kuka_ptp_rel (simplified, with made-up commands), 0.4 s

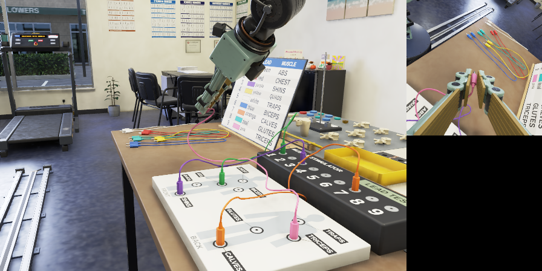R joints 33 59 75 30 85 8, 768 -275 970, -18 71 -68, 84 46 27, 12. Torso joints 164. Base. Camera 454 -1122 1117, 33 91 -25, 94 -34 0

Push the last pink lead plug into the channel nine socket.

PTP_REL {A1 1.18, A2 1.06, A3 -8.67, A4 -5.45, A5 -0.30, A6 -10.21}
GRIP(7.0)
